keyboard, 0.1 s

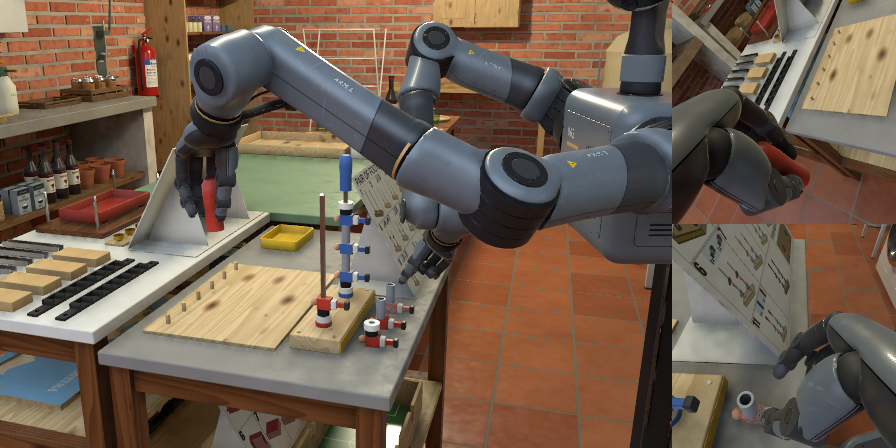R 150 500 1297, -55 82 17, 51 17 84, 17, tips 17 23 124, 26 69 125, 6 44 75, -13 40 66. L -167 244 901, 0 100 -1, 54 0 -84, 15, tips 17 -32 123, 25 -63 124, 6 -64 124, -14 -59 121. Base. Camera 586, 0 29 96, 100 0 0

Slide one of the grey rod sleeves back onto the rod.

R> f1 s1 x1 L> x15
